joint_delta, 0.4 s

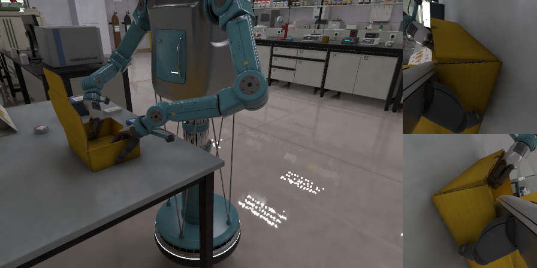R joints 22 39 -48 100 55 -40 -65, 431 -135 819, 47 0 -88, 0 100 0, 8, tips 12 36 124, 19 58 124, 3 59 124. L joints 23 41 -59 102 33 -25 -49, 432 109 822, 66 -1 -76, 1 100 -1, 10, tips 13 -33 124, 21 -57 124, 4 -59 124. Torso joints 383. Base. Camera 720 873 1247, -60 -69 -41, -75 66 -1

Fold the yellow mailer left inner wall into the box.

R503500500501501495502525t503488500i501517501m501511501 L485497505489477521493519t502510500i500489501m500490501 B500500500
